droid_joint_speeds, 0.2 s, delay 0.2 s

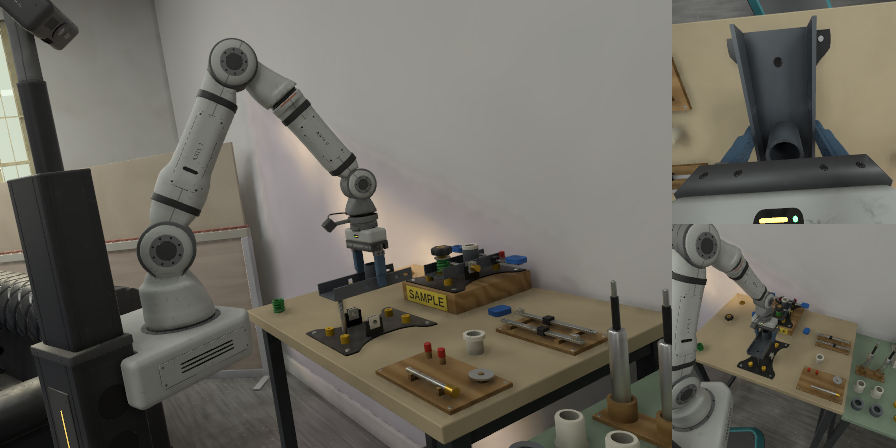R joints 36 23 123 0 34 -14, 410 -255 118, 0 0 -100, 38 92 0, 78. Torso joints 544. Base. Camera -552 -961 417, 77 63 -13, 61 -78 -14

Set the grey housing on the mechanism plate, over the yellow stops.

[0.00, 0.09, -0.01, 0.01, -0.05, -0.01, 0.38, 0.000, 0.000, 0.000, 0.00]
